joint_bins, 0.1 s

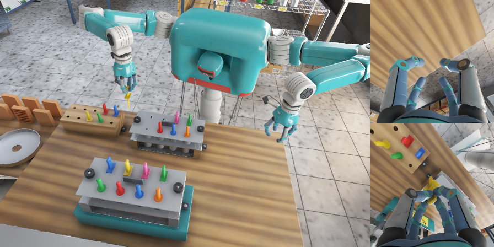R joints 87 70 -65 112 104 -96 -40, 419 -258 233, 0 0 -100, -22 98 0, 1, tips 0 -7 120, 11 0 122, 0 7 122, -13 0 122. L joints 95 89 -88 125 -76 80 -108, 369 340 183, 0 0 -100, -95 -33 0, 43, tips 0 28 123, 28 0 123, 0 -28 123, -29 0 123. Torso joints 413. Camera 1059 209 810, -67 -23 -70, -36 93 5

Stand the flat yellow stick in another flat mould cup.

131 114 127 129 126 129 143 0 128 128 128 128 128 128 128 128 128 128 128 128 128 128 128 128 128 128 128 88 128 128 128 128 128 128 128 128 128 128 128 128 128
